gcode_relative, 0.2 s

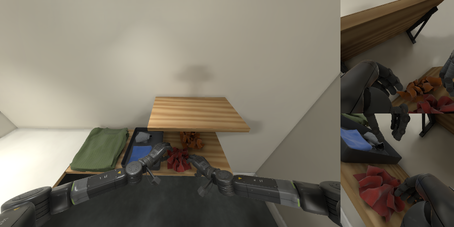R 434 -128 64, 32 19 -93, 80 46 38, 62, tips 15 8 125, 21 85 125, 4 85 125, -13 86 122, -28 88 109. L 474 6 148, 46 -49 -74, -64 39 -66, 24, tips 15 -27 124, 21 -66 125, 4 -67 125, -12 -67 122, -27 -68 110. Base. Head 0 35. Camera 79 -1 708, 81 0 -58, 0 -100 0

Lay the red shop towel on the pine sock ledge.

T2 G91 G1 X-14.6 Y4.8 Z-31.1 A6.3 B4.3 C3.7 S24.5
